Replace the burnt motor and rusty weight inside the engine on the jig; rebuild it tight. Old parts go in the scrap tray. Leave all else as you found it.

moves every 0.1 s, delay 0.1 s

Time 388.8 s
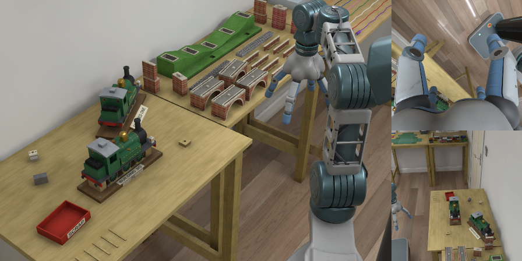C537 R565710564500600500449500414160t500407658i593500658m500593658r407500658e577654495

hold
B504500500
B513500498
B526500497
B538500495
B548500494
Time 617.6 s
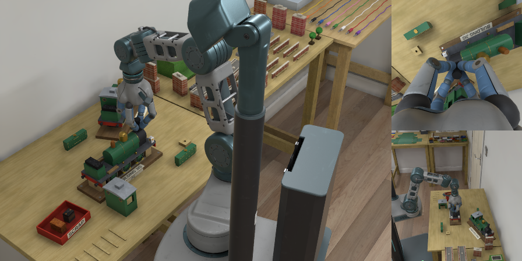C537 R447744587500600500408500539012t500485657i516500657m500516657r485500658e500657542

R499500500500560500500
R499500500500560500500
R500500500500559500500
R500499500500559500500
R500499500500560500500e501500500
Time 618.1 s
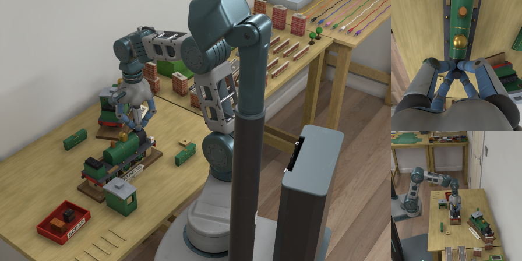C537 R447744587501600500489500599012t500485657i516500657m500516657r485500658e499657542

R500500500500560500500
R500500500500559500500
R499500501501559500500
R500499500501559500500
R500500500500560500500
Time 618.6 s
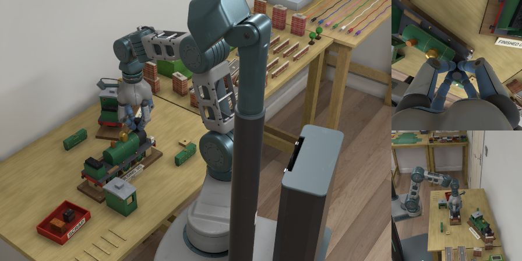C537 R447744587501600500582500558012t500485657i516500657m500516657r485500658e498656542

R500500500500560501500e500500500
R500500500500559500500
R500499500500555500500
R500500500500536500500
hold
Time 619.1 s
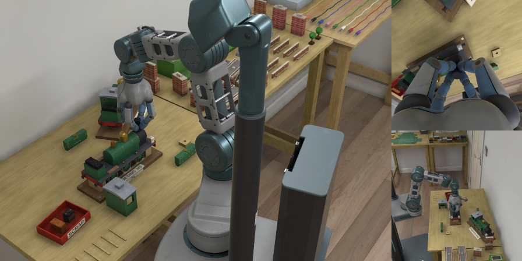C537 R447744587500600499591500458012t500485657i516500657m500516657r485500658e497656541

R500499500500503500500
hold
hold
hold
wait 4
R500499500500497500500t500504498i492500496m500492496r508500496
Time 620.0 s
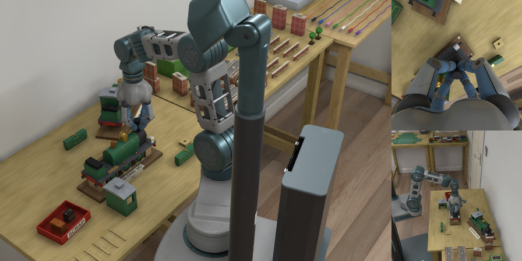C537 R447744587500600499584500446012t500485657i516500657m500516657r485500658e497656541

R500499500500492500500t500499500i499500500m500499500r501500500
R500499500500482500500t500498500i502500500m500502500r498500500
R500499500500471500500t500496500i504500500m500504500r496500500
R500500500500457500500i504500499m500504499r496500499
R500500500500447500500
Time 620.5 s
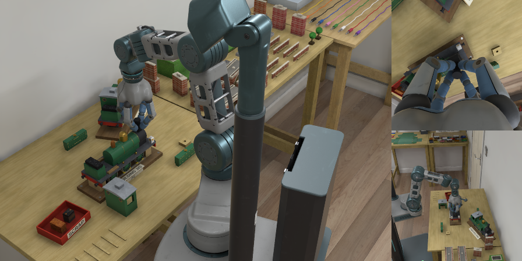C537 R447744587500600499595500469017t500482657i518500658m500519658r482500658e497656541

R500500500500442500500t500498500i502500500r497500500e505503503
R500500500500441500500m500501500
R501500500500441500500r499500500
R499500500500441500500
R499500500500440500500
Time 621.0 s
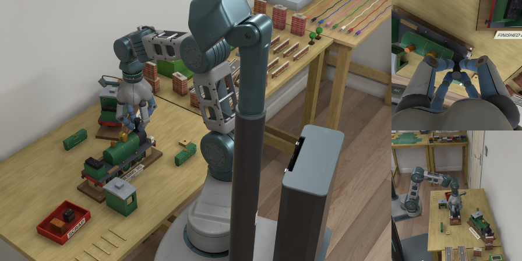C537 R447744587501600500577500563023t500479657i521500657m500522657r478500658e498657542

R501500500500440500500
R501500500500441500500
R500500499499441500500
R499500499499441500500
R500500500500441500500
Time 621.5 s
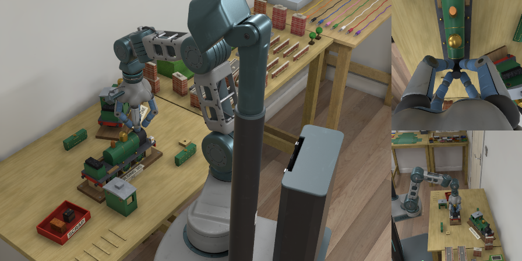C537 R447744587500600500482500598024t500479657i521500657m500522657r478500658e499657542

R500500500500441500500e503503501
R500500500500441500500
R500500500500441500500
R500499501500441500500
R500500500500441500500
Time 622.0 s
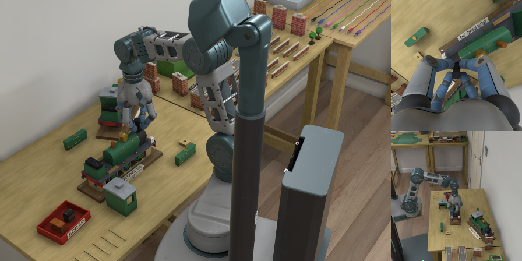C537 R447744587500600500405500532024t500479657i521500657m500522657r478500658e500658543

R500500500500441500500
R500500500500441500500
R500500500500441500500
R500500500500441500500
R500500499501440500500e501503501
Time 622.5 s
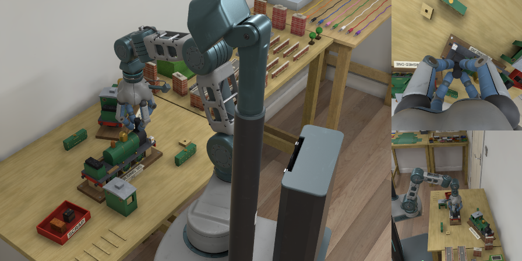C537 R447744587500600500425500433024t500479657i521500657m500522657r478500658e500658543

R500500499501440500500
R501500500500441500500
R499500500500441500500
R499500500500445500500
R500499500500464500500
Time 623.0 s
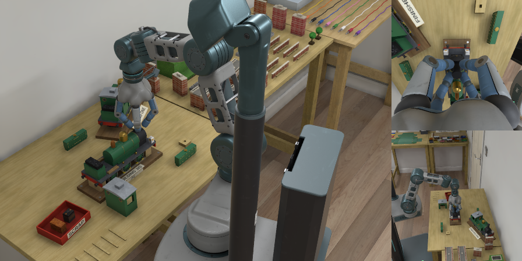C537 R447744587500600500522500402024t500479657i521500657m500522657r478500658e500659543

hold
hold
hold
hold
R500500500500501500500t500504500i495500500m500496500r505500500
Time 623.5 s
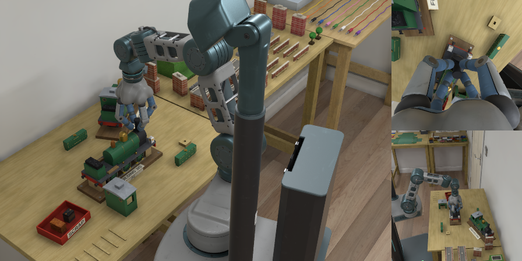C537 R447744587500600500551500414024t500479657i521500657m500522657r478500658e500659543

R500500500500502500500
R500500500500504500500t500504500i495500500m500496500r505500500
R500500500500508500500t500504500i495500500m500496500r505500500
R500500500500516500500t500504500i499500500m500496500r505500500
R500500499500526500500t500501500i497500499m500499500r502500499
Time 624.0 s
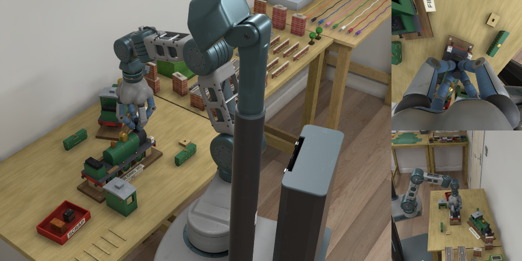C537 R447744587500600500543500410015t500484658i517500658m500518658r483500658e500659543

R500501499500540500500t500504498i491500496m500493497r508500496e502502500
R500501500500552500500t500507495i485500492m500488493r513500492
R500500500500558500500t500509494i483500490m500485491r516500491
R499500500500559500500t500509495i484500491m500486492
R500500500500560500500t500508496m500487493r515500492
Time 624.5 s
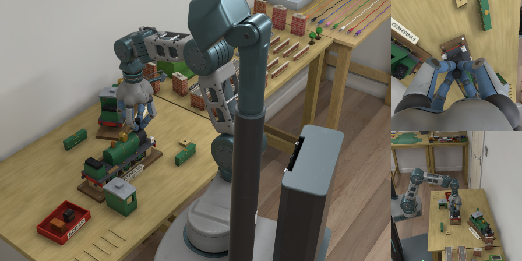C537 R447744587500600500463500407012t500485656i516500657m500516657r485500657e501659543

R500500500500560500500
R500500500500559500500
R499499500500559500500
R499500500500560500500e500501500
R499500500500560500500
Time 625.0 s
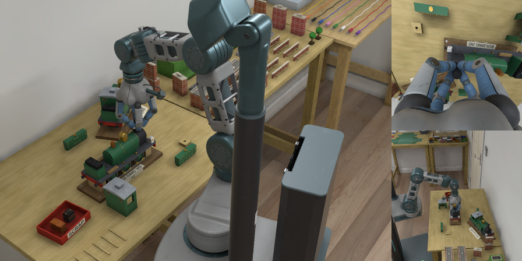C537 R447744587500600500401500487012t500485656i516500657m500516657r485500657e500657543

R500500500500559500500
R499500500500559500500
R499500500500559500500
R499500500500559500500
R500500500500560500500e501501500
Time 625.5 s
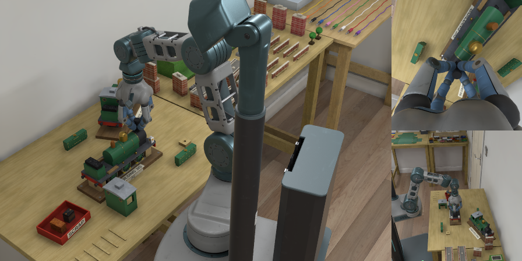C537 R447744587500600500440500580012t500485656i516500657m500516657r485500657e499657542

R500500500500560500500
R500500500500559500500
R499500501500559500500
R500500501500559500500
R500500500501560500500
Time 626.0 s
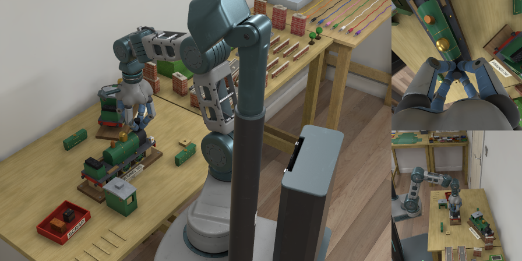C537 R447744587501600500541500591012t500485656i516500657m500516657r485500657e499657542

R500500500501560500500
R500500500500560500500e501500500
R500500501500559501500
R500500500500559500500
R500500500500560500500
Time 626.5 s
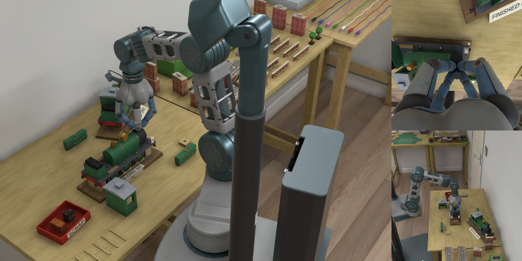C537 R447744587500600500600500508012t500485656i516500657m500516657r485500657e498656542

R500500500500556500500
R500500500500536500500
hold
hold
hold
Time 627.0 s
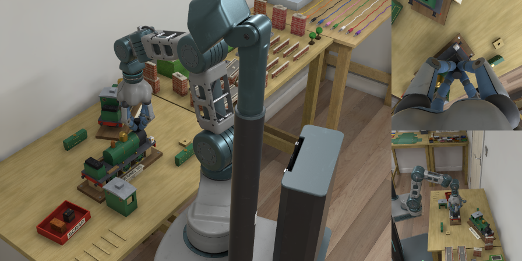C537 R447744587500600499585500447012t500485656i516500657m500516657r485500657e497656541

hold
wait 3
R500501500500497500500t500504498i492500496m500493497r508500496
R500501500500493500500t500501500i501500500m500501500r501500500
R500500500500483500500t500498500i502500500m500502500r498500500
R500501500500471500500t500496500i504500500m500504500r496500500
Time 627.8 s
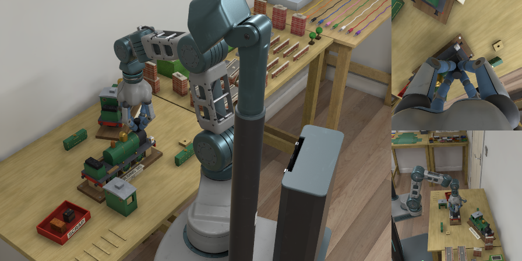C537 R447744587500600499588500453014t500484657i517500658m500517657r484500658e497656541

R500501500500457500500
R500500500500447500500m500502500e504502503
R500499500500442500500i502500500r497500500
R501500500500441500500t500499501
R500500500500440500500t500498501m500501501
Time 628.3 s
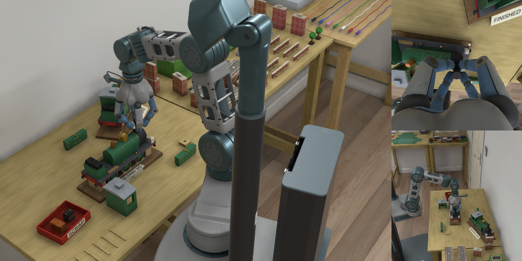C537 R447744587500600500593500536021t500480657i521500658m500520657r479500658e498656542

R499500500500440500500
R500500500500441500500m500501500
R500500500500441500500
R500500500500441500500
R500500500500441500500e503503502
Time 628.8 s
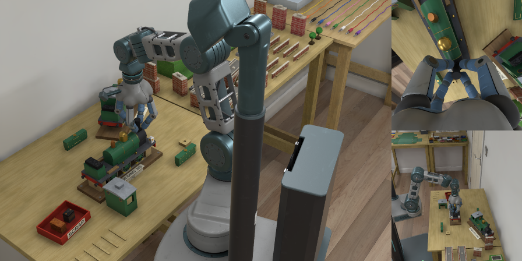C537 R447745587500600500514500599024t500478658i521500658m500521657r478500658e499657542

R500500500500441500500
R500500499500441500500
R500500500500441500500
R500500500500441499500
R500500500500441499500
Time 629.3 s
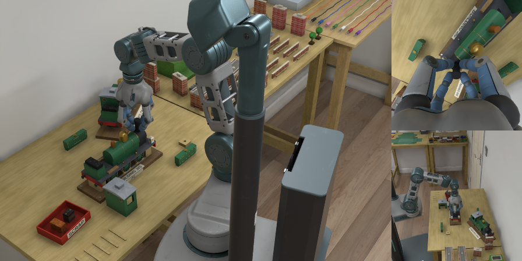C537 R447745587500600500420499561024t500478658i521500658m500522657r478500658e500657542

R500500500500441500500
R500500500500441500500
R500500500500441500500e502504502
R499500500500440500500
R500500500500441500500
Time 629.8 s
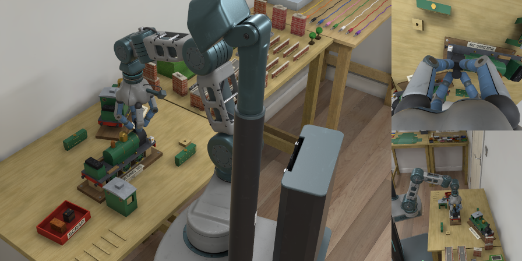C537 R447745587500600500408500460024t500478658i521500658m500522657r478500658e500658543

R500500500500441500500
R500500500500441500500
R501500500500441500500
R501500500500441500500
R500500500501441500500
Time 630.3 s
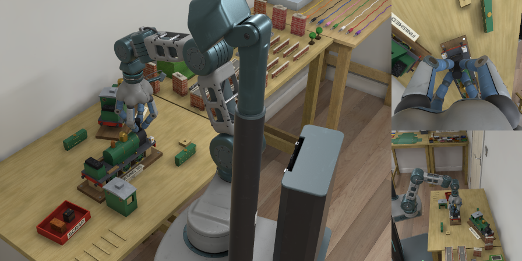C537 R447745587500600499490499401024t500478658i521500658m500522657r478500658e500659543

R500500500501444500500
R500500499500464500500
R500500499500486500500
hold
hold
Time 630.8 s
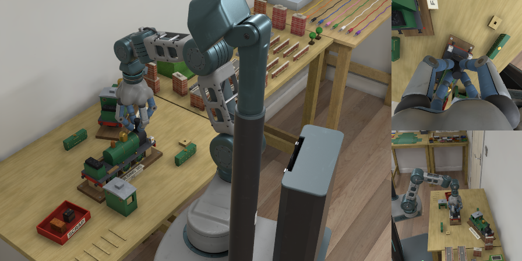C537 R447745587500600500552500414024t500478658i521500658m500522657r478500658e500659543

R500500500500501500500t500505500i495500500m500496500r505500500
R500500501500503500500
R500500500500505500500t500505500i495500500m500496500r505500500
R500500500500508500500t500505500i495500500m500496500r505500500
R500500500500516500500t500501500i499500500m500496500r506500500e501503501
